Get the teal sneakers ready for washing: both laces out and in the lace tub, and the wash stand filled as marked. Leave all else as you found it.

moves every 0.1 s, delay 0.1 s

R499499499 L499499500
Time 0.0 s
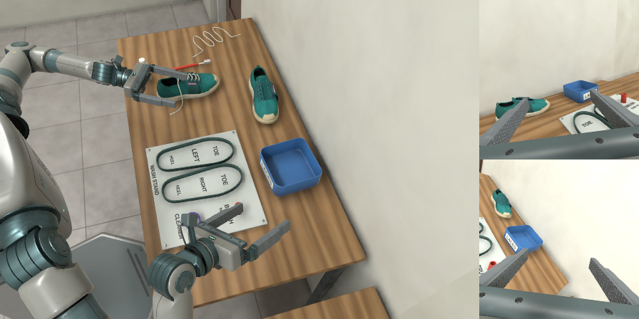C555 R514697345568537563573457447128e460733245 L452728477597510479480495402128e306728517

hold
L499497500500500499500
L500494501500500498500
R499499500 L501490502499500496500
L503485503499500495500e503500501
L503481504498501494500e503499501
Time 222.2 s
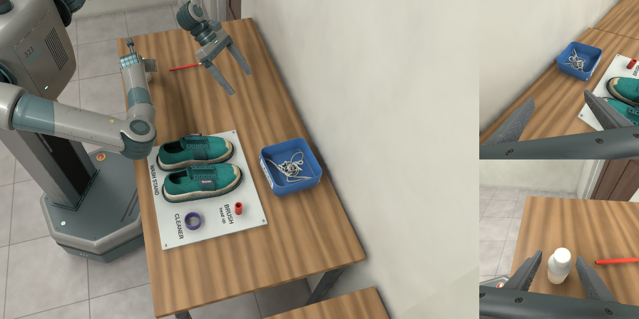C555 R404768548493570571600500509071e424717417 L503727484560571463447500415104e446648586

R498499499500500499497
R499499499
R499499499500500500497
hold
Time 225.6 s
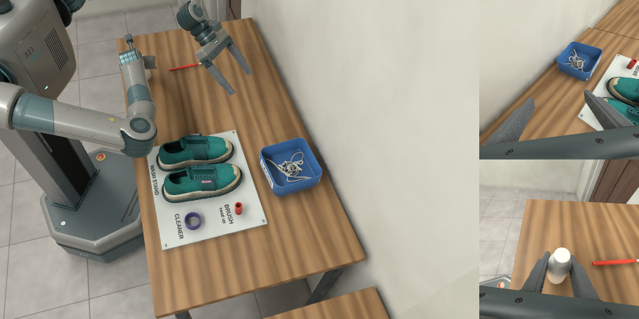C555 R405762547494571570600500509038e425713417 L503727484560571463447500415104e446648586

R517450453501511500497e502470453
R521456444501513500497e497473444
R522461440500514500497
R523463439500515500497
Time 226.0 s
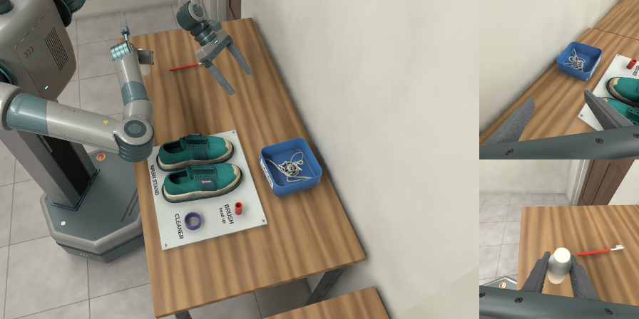C555 R410746534502571571600500497038e427703404 L503727483560571463447500415104e446648586

R523466438500515500497
R524470436500515500497e480480438
R525475434500516500497e476480436
R526481432500516500497e471481437
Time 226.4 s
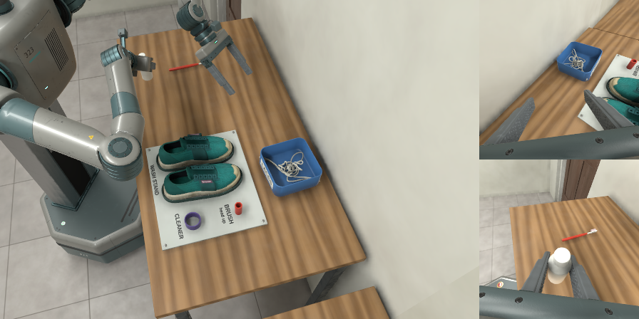C555 R418734514514570570598500480038e422696384 L503727484560571463447500415104e446648586

R526487430500517500497
R526491430499517500497
R526495429499517500497
R526497429499517499497e455494443
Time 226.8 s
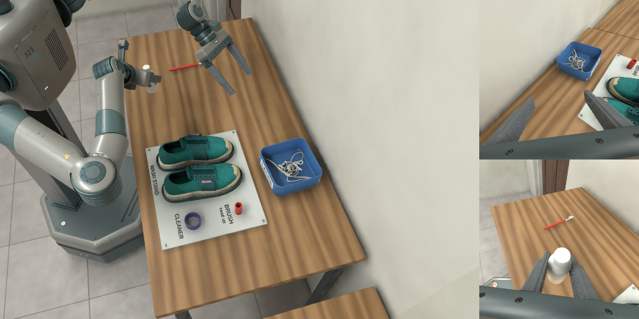C555 R427729491526571566593501462038e412691363 L503727483560571463447500415104e446648586

R527499428500517500497e451495446
R526499428500517500497e449495449
R526499428500517500497e448496453
R526499428500517500497e448496458
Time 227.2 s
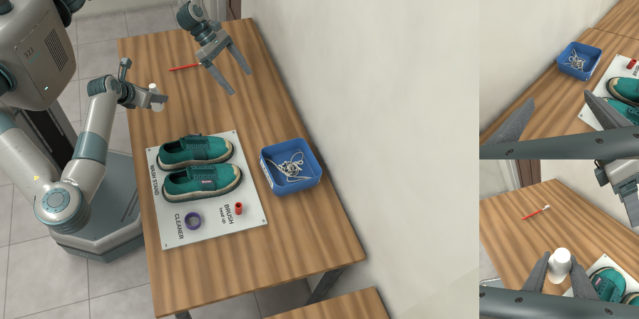C555 R436729468538571559584500445038e397690345 L503727483560571463447500415104e446648586

R526499428499517500497e450496463
R526500428499517500497e451497467
R526502428499517500497e453495471
R526505429500517499497
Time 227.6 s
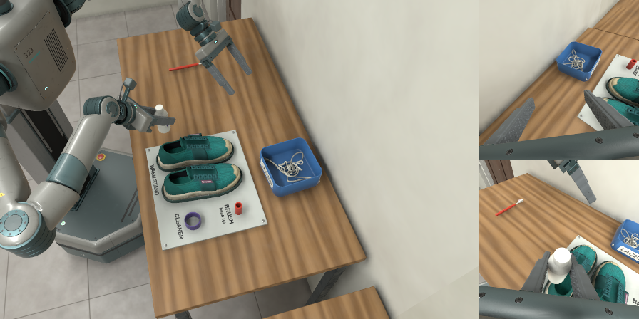C555 R445729444549571551572500431038e380688332 L503727483560571463447500415104e446648586

R525507429500517499497
R525512429500517500497
R525515430499517500500
R524520431499516500500e471505490
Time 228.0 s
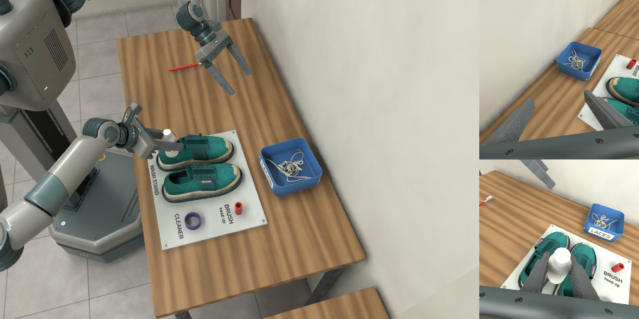C555 R453731421558571541558500418038e365688324 L503727483560571463447500415104e446648586

R523523432499516500497e475504492
R523526433500516500500e477506493
R522528433500516500497e481508495
R520529440500515499500e487511498
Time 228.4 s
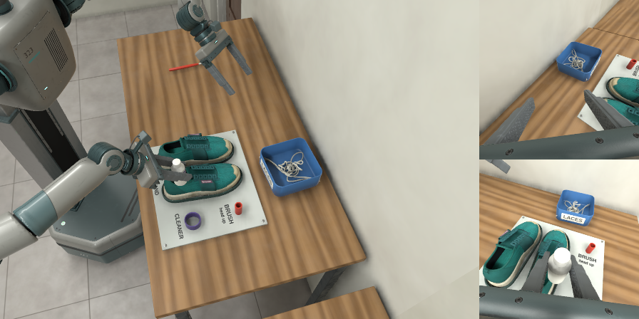C555 R462739399564571530542500409038e356690321 L503727483560571463447500415104e446648586

R517532450499512499500e491512499
R511535465499509500500
R506536479
R502529490499503500497
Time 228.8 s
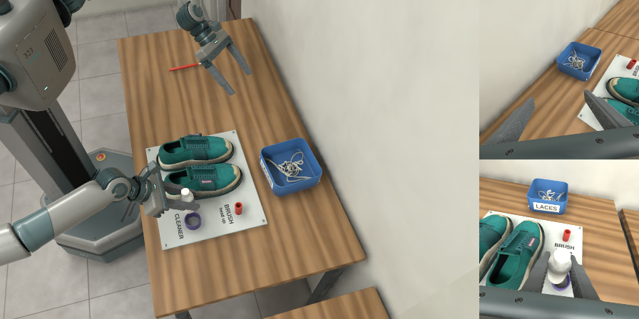C555 R468749381568571520529500404038e351693320 L503727483560571463447500415104e446648586

R500518497500501500497
R499507500500501499497
R500500501500500499497
R499499501499500500497
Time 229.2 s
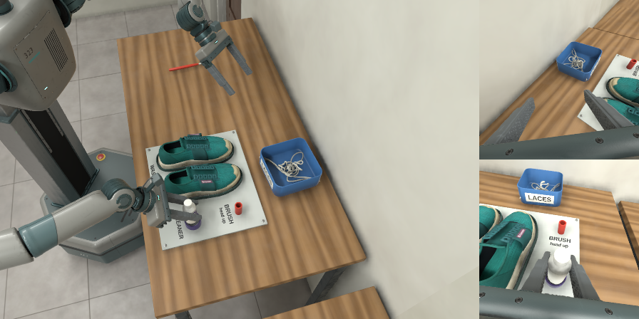C555 R469757378568571519526500403038e351697321 L503727483560571463447500415104e446648586

R499498501
R499499501500500500497
R499498501500500500497
R499498501500500500497
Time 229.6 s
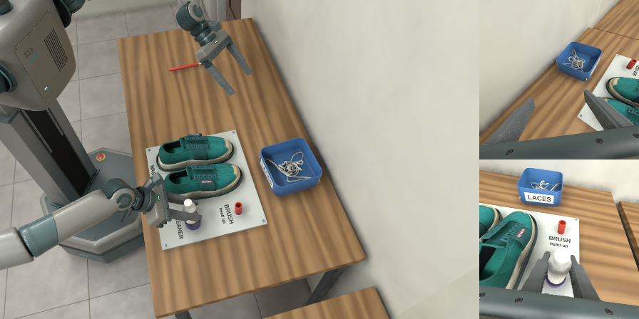C555 R469757378568571518526500403038e351697321 L503727483560571463447500415104e446648586

R499498501500500500497
R500501502500500500497
R503506502500500500497
R504510501500500500497
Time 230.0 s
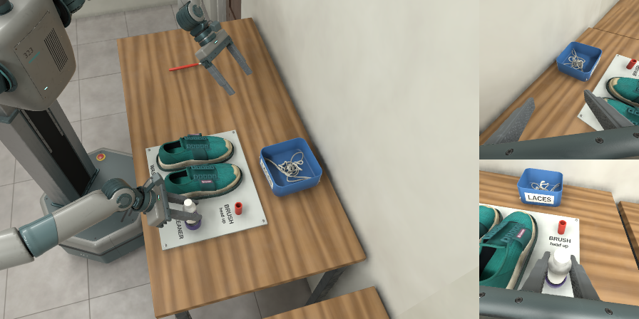C555 R469757378568571518526500403038e351697321 L503727483560571463447500415104e446648586

R503513501500500500497
R501515500500500500497
R500518500500500499497
R500517500500500499527
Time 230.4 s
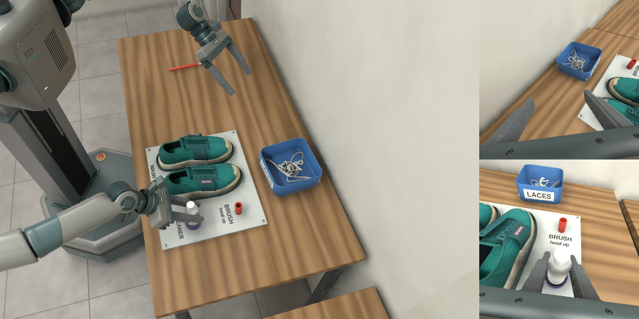C555 R470762378568571518526500403038e353699322 L503727483560571463447500415104e446648586

R500511501
hold
hold
hold
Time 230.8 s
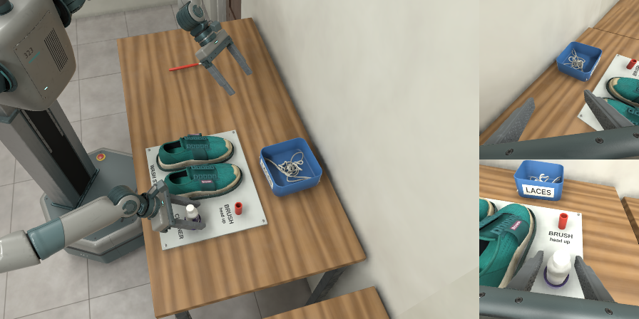C555 R470766378568571518526500403066e353702322 L503727483560571463447500415104e446648586

hold
hold
hold
hold
hold
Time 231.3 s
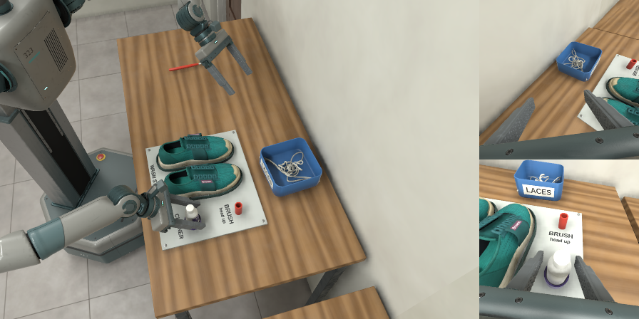C555 R470766378568571518526500403066e353702322 L503727483560571463447500415104e446648586

hold
R493484500e498489497 L494503508500507500495
R486469497 L489507516500514500500e487512529
R479452491 L484510524499521500495e479523545
R475446483500501500500 L482511527499524500500e475528551
R479452467500502500500 L481512528499526500495e474528546
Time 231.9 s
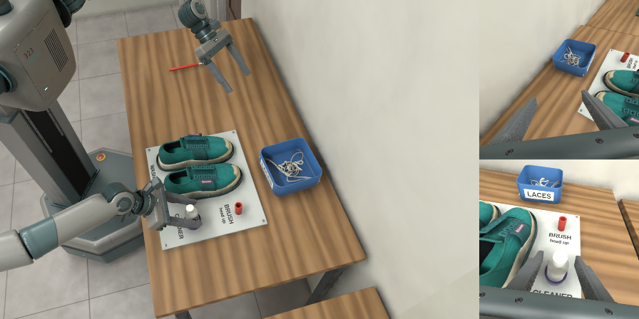C555 R467759377568571518526500403066e349697320 L500729487555571456438500422094e443651594

R485464451500504500500 L482513527500526500500e474526542
R491475440500504500500 L482512525500525499495e476521534
R494480438500505500500 L483512524500524499500e478517529
R495483444500504500500 L483511524500523499495e481519524
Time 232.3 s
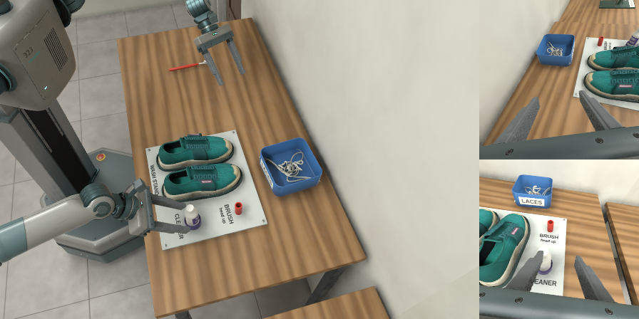C555 R461745364569571516523500403066e338688317 L494733496540571442418500443084e434660609

R495484452500504500500 L483510525500522500500e483524521
R496488464 L482511526500523500495
R497493478 L481512527500524500500
L480512528499526500495
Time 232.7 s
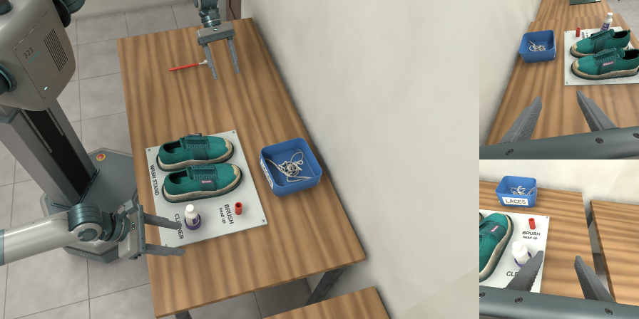C555 R460740347570571513519500402066e331685316 L489737504525571434406500465074e427667617

L480512529499526500500
L479511530499526500495
L479511530499526500500
L479512530500527500495
